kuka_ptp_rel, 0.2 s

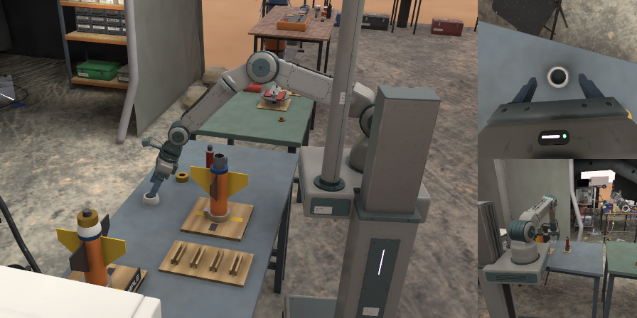R joints -73 68 16 71 -16 18 -9, 127 716 823, -8 43 -90, 99 17 0, 85. Torso joints 598. Base. Camera -1269 368 1685, 88 3 -47, 5 -100 3

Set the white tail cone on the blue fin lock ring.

PTP_REL {A1 -0.58, A2 0.77, A3 -0.59, A4 -0.81, A5 -0.13, A6 -0.37, A7 0.26}
